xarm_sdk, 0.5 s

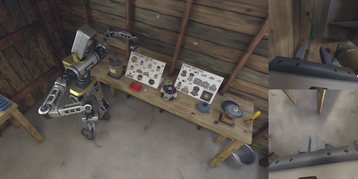R 425 -385 224, 22 -28 -94, -79 -62 0, 17. L 185 690 163, 9 -1 -100, -7 -100 1, 46. Base. Camera 978 -764 1352, -32 59 -75, 87 50 2
right.set_servo_cartesian([425.0, -385.5, 223.9, 179.9, -20.5, -51.8])
right.set_gripper_position(132)
left.set_servo_cartesian([185.4, 690.1, 163.3, 179.5, -5.0, -4.0])
left.set_gripper_position(354)
base.move(0.0, 0.0, 0.0)

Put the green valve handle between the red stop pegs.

right.set_servo_cartesian([425.0, -385.4, 223.8, 179.9, -20.6, -51.8])
left.set_servo_cartesian([184.8, 689.5, 66.4, 179.7, -5.0, -4.0])
base.move(0.2, 0.0, 0.0)
